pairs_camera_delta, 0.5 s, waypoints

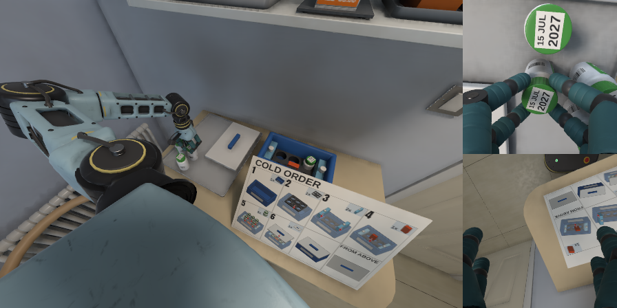R 397 183 158, 0 60 80, -70 -57 43, 112, tips 19 -66 131, 19 66 131, -19 66 131, -19 -66 131. L -187 -32 701, -1 60 80, -90 -35 26, 17, tips 19 17 131, 19 -17 131, -19 -17 131, -19 17 131. Base. Head 46 53. Camera 625, 0 -60 -80

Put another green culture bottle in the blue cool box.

R: position x=+0 y=+0 z=+0 rotation rx=+0.1 ry=+0.0 rz=+0.0 | L: position x=+1 y=-17 z=-24 grip=-17 thumb thumb_x=+0 thumb_y=-7 thumb_z=-3 index index_x=+0 index_y=+9 index_z=-4 middle middle_x=+0 middle_y=+12 middle_z=-5 ring ring_x=+0 ring_y=-11 ring_z=-5 | base forward=+0 left=+0 turn_left=+0.0 | head pan=-0.1 tilt=+0.0
